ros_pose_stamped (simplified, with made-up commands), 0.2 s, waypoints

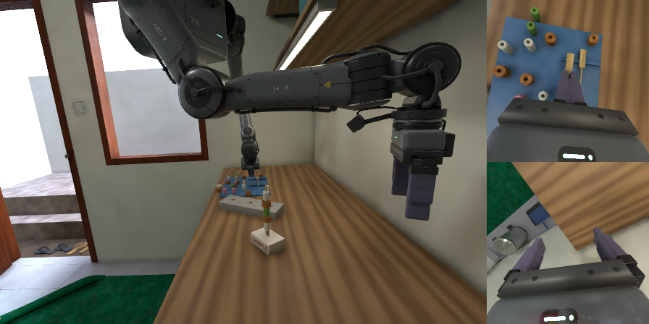R 570 -190 234, 0 0 -100, 0 100 0, 94. L 10 474 62, -21 60 -77, 94 34 1, 2. Base. Camera 459 -632 394, -40 89 -21, 92 40 -6
right_pose: {position: {x: 0.5700, y: -0.1896, z: 0.2338}, orientation: {x: 0.000, y: -1.000, z: 0.000, w: 0.000}}
right_gripper: {position: 0.0940}
left_pose: {position: {x: 0.0105, y: 0.4742, z: 0.0623}, orientation: {x: -0.541, y: -0.771, z: -0.196, w: 0.274}}
left_gripper: {position: 0.0024}
base: {forward: 0.0000, left: 0.0000, turn_left: 0.000}

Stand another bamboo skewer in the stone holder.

right_pose: {position: {x: 0.5700, y: -0.1903, z: 0.2340}, orientation: {x: 0.000, y: -1.000, z: 0.000, w: 0.000}}
left_pose: {position: {x: 0.0251, y: 0.4377, z: 0.0713}, orientation: {x: -0.574, y: -0.774, z: -0.159, w: 0.215}}
left_gripper: {position: 0.0004}
base: {forward: 0.0000, left: -0.0002, turn_left: 0.000}
